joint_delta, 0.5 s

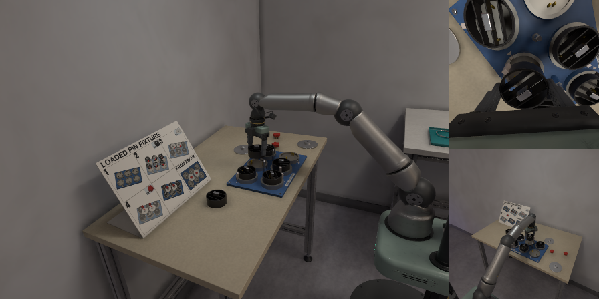R joints 7 39 12 55 -4 86 -63, 672 2 97, 3 7 -100, -91 41 0, 79. Torso joints 356. Base. Camera 162 1132 699, 47 -77 -43, -87 -48 -8

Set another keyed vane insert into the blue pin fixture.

R503499499549500452501490 B500500500
